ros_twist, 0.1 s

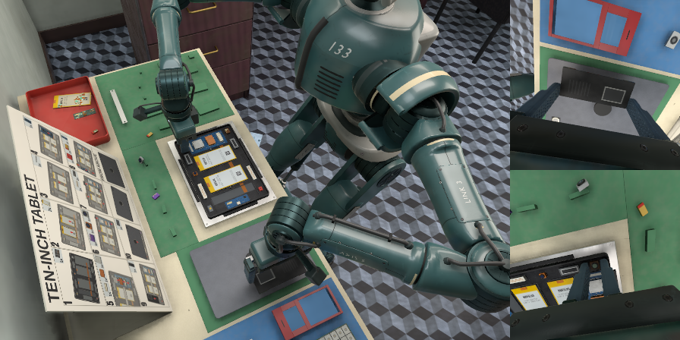R 424 -83 880, 0 0 -100, 1 -100 0, 19. L 359 314 916, 0 0 -100, 100 1 0, 109. Base. Camera 557 536 1693, -28 -48 -83, -90 43 5

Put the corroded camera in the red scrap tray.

right_twist: {linear: {x: 0.000, y: 0.000, z: 0.000}, angular: {x: 0.00, y: 0.00, z: 0.00}}
right_gripper: {position: 0.019}
left_twist: {linear: {x: 0.000, y: 0.000, z: 0.000}, angular: {x: 0.00, y: 0.00, z: 0.00}}
left_gripper: {position: 0.100}
cmd_vel: {linear: {x: 0.000, y: 0.000}, angular: {z: 0.00}}
